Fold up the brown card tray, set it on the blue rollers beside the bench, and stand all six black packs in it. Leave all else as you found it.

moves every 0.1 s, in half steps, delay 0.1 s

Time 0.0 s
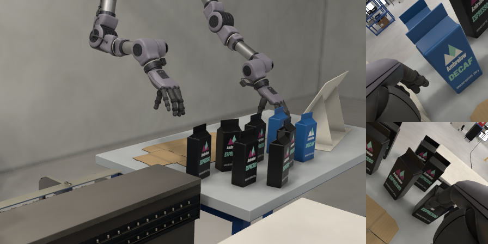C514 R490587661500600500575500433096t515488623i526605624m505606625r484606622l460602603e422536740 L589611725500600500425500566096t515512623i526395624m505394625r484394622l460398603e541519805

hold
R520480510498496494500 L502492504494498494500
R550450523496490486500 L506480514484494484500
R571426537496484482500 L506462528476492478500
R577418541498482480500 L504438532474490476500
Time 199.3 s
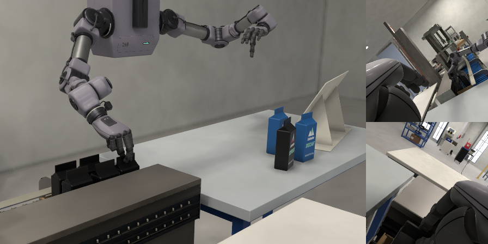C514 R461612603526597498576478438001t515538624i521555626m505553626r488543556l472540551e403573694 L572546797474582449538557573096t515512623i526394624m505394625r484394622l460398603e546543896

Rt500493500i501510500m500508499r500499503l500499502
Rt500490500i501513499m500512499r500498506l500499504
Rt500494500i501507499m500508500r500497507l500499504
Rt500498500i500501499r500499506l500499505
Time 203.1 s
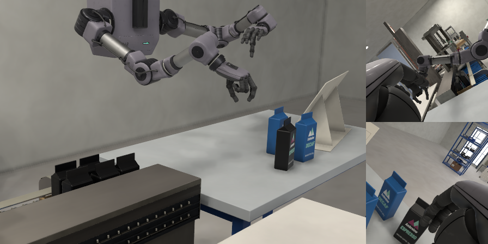C514 R554577668524597507593479468032t515523624i523571625m505570625r489540566l473538560e468564725 L572546797474582449538557573096t515512623i526394624m505394625r484394622l460398603e546543896

B515515492
B526525485
B535534481
B542540477
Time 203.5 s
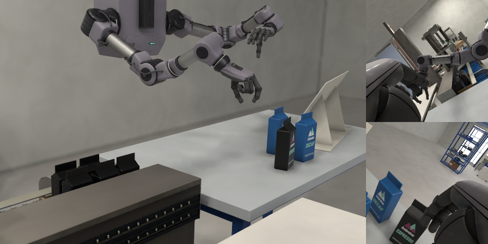C514 R559577665524597506592479466032t515523624i523571625m505570625r489540566l473538560e473565724 L582546794473582450540557572096t515512623i526394624m505394625r484394622l460398603e555542894

B544542477
B543541477
B538537479
B531530482
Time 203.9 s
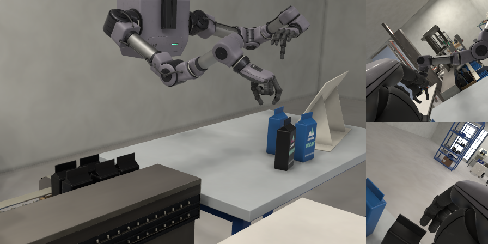C514 R575576657525597504589479460032t515523624i523571625m505570625r489540566l473538560e492565722 L606546784470582452545557569096t515512623i526394624m505394625r484394622l460398603e585543886

B522522487
B511510494
hold
hold
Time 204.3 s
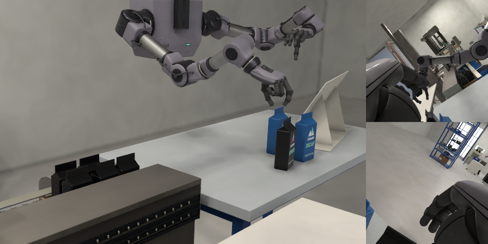C514 R582576653525597504588479457032t515523624i523571625m505570625r489540566l473538560e503565721 L617545779468582453547557568096t515512623i526394624m505394625r484394622l460398603e602543880

hold
hold
hold
hold
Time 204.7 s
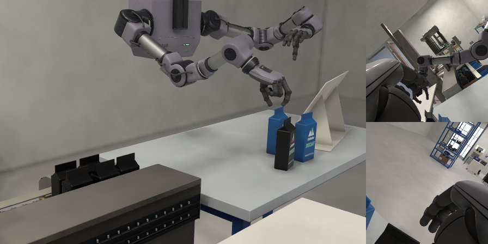C514 R581576653525597504588479457032t515523624i523571625m505570625r489540566l473538560e502565720 L615546779468582453547557568096t515512623i526394624m505394625r484394622l460398603e601543880

R522514504
R544528507
R550540511
R540548509t500501500i500499500m500498500
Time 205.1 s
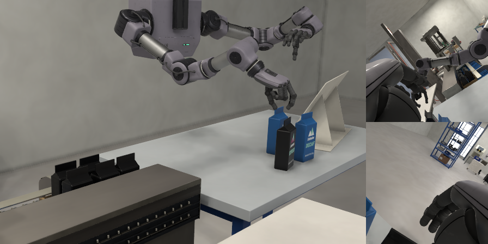C514 R587580654525597504588479457032t515523624i523571625m505570625r489540566l473538560e504563721 L616546779468582453547557568096t515512623i526394624m505394625r484394622l460398603e601543880

R524558506t500504500i500496500m500495500
R510558502
R502538500t500504500i500496500m500496500
Rt500501500i500499500m500499500
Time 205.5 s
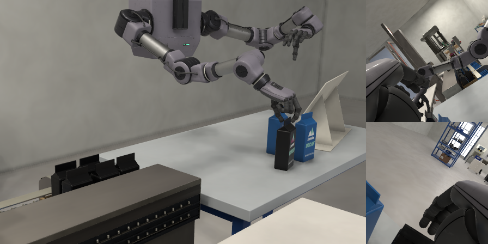C514 R591592655525597504588479457025t515527624i522567625m505566625r489540566l473538560e506562723 L615546779468582453547557568096t515512623i526394624m505394625r484394622l460398603e601543880

R500502498t500507498i500496499m500496498r500500499l500500499
Rt500499500i500499500m500499500r500499500l500499500
Rt500502501i500497501m500496501r500500501
Ri500497501m500497501r500500501l500500501
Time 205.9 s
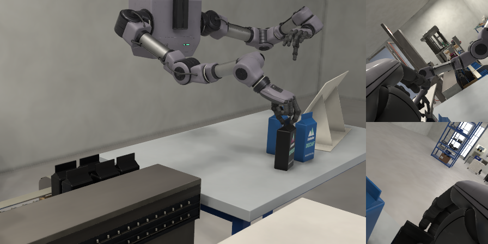C514 R591593655525597504588479457019t515529623i522565625m505563625r489540566l473537559e505563723 L616546779468582453547557568096t515512623i526394624m505394625r484394622l460398603e601543880

Rt500503500i500495500m500495500
Rt500505500i499493500m500494500
Rt500505500i499494500m500495500
Rt500504500i499494500m500495500
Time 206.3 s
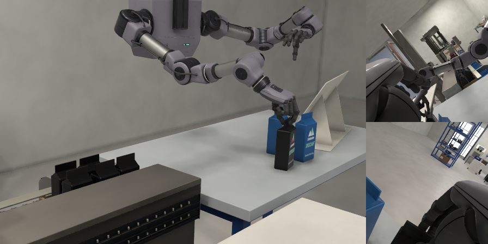C514 R591592655525597504588479457012t515532624i522560626m505558625r489540567l473538560e505563723 L616546779468582453547557568096t515512623i526394624m505394625r484394622l460398603e601542880

Rt500505500i499493500m500494500
Rt500505500
Rt500505500
Rt501509497i499492497m500495497r500500499l500500499
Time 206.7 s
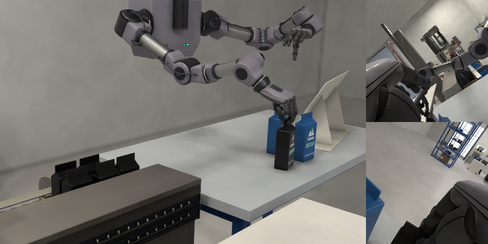C514 R591592655525597504588479457001t515537625i521553626m505552626r489540567l473538560e505563723 L616546779468582453547557568096t515512623i526394624m505394625r484394622l460398603e601542880

Rt503524489i499486494m500489493r500500497l500500497
Rt505536480i498480490m500483489
Rt505539478i498481490r500500497l500500497
Rr500500497l500500498
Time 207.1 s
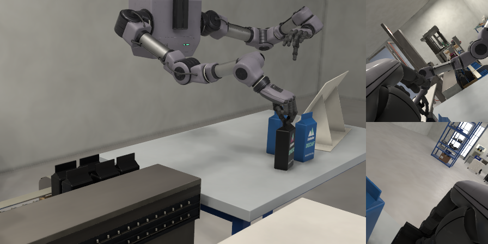C514 R591593655525597504588479457000t515538624i521551626m505550625r489540564l473538557e505563723 L616546779468582453547557568096t515512623i526394624m505394625r484394622l460398603e601542880

R500498500t506536480i498480490m500484490r500500497l500500498
Rr500500497l500500498
hold
R500496500r500501497l500501498
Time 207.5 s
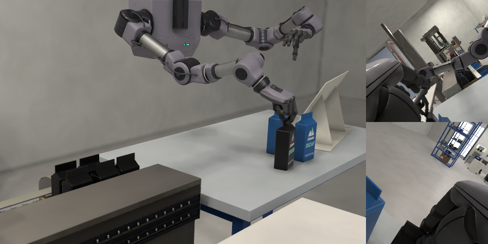C514 R591593655525597504588479457000t515539624i521552626m505550625r489540560l473538555e505563723 L615546779468582453547557568096t515512623i526394624m505394625r484394622l460398603e601543880

R500486500
R502472500
R502446498r500501498l500501498
R502420498
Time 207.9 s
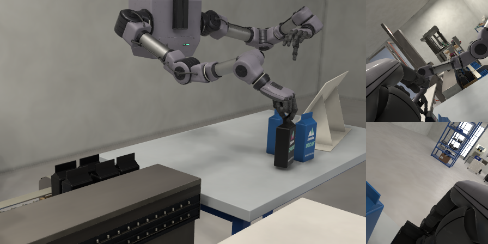C514 R591589655525597504588479457000t515539624i521552626m505550625r488541557l473539553e506562723 L615546779468582453547557568096t515512623i526394624m505394625r484394622l460398603e601543880

R500406498
R500414500
R500448500
hold
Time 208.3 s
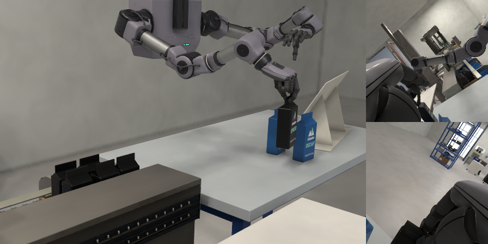C514 R591572655525597503588479457000t515539624i521552626m505550625r488542556l472539551e508557721 L616546779468582453547557568096t515512623i526394624m505394625r484394622l460398603e601542880

R500498500
hold
R494498498
R456496487500502500500
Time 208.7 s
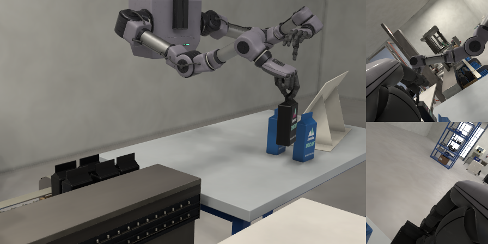C514 R591571655525597504588479457000t515539624i521552626m505550625r488542556l472539551e508555721 L615546779468582453547557568096t515512623i526394624m505394625r484394622l460398603e601542880

R412496473500504500500
R385496464500504502500
R383496464500504502500
R389494466500504500500
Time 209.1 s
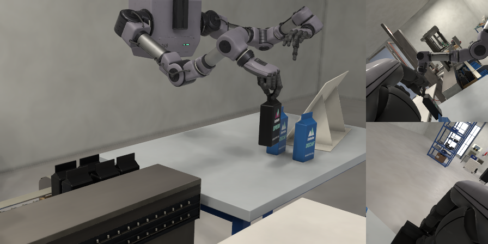C514 R576571651525597503587479455000t515539624i521552626m505550625r488542556l472539551e501564718 L615546779468582453547557568096t515512623i526394624m505394625r484394622l460398603e601542880

R387494466500504500500
R385494466500504502500
R383494464502506502500
R385494464
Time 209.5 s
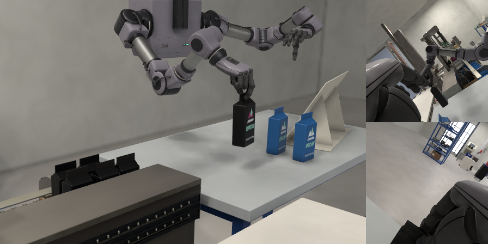C514 R550569643525597501585479452000t515539624i521552626m505550625r488542556l472539551e486572711 L616546779468582453547557568096t515512623i526394624m505394625r484394622l460398603e601542880

R387496466500504500500
R387496466500504500500
R385494466500506500500
R385492466500506500500
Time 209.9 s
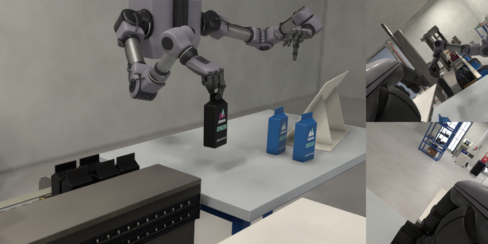C514 R529569637525597501583479449000t515539624i521552626m505550625r488542556l472539551e465576703 L616546779468582453547557568096t515512623i526394624m505394625r484394622l460398603e601542880

R385494466
R385496466502504500500
R387494466502506500500
R389494466500506500500
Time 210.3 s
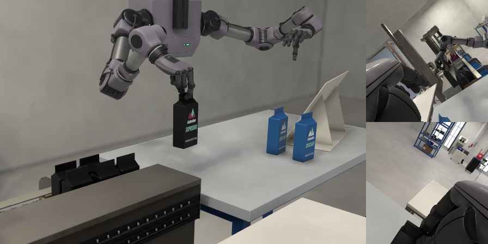C514 R502568629525597500581479446000t515539624i521552626m505550625r488542556l472539551e438573698 L615546779468582453547557568096t515512623i526394624m505394625r484394622l460398603e601542881

R387494466500504500500
R385494466500504500500
R387494466500506500500
R387494466500506500500
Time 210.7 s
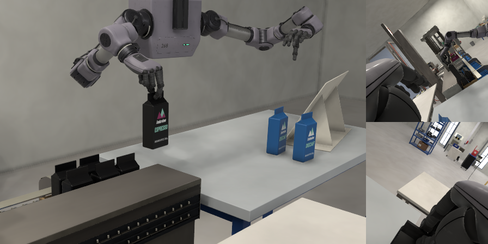C514 R479567622524597499579479443000t515539624i521552626m505550625r488542556l472539551e413563697 L615546779468582453547557568096t515512623i526394624m505394625r484394622l460398603e601542881

R387494466500504500500
R387494466500504500500
R394494468500506500500
R434494479
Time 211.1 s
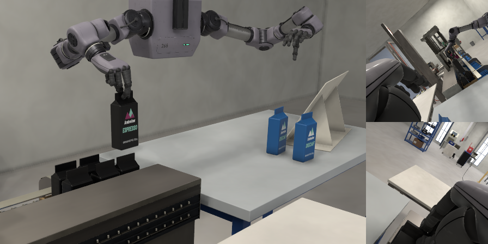C514 R455566615524597498577479440000t515539624i521552626m505550625r488542556l472539551e395547700 L616546779468582453547557568096t515512623i526394624m505394625r484394622l460398603e601542881

R476496492
hold
hold
R500532500
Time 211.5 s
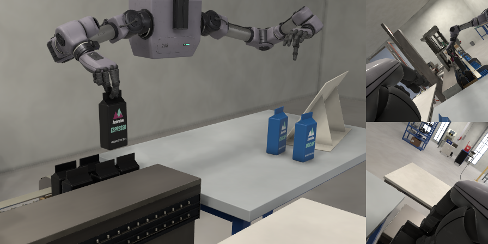C514 R450566613525597498577479439000t515539624i521552626m505550625r488542556l472539551e391542701 L616546780468582453547557568096t515512623i526394624m505394625r484394622l460398603e601542880

R500566502
R500594504500498500500
R500602502
R500608498
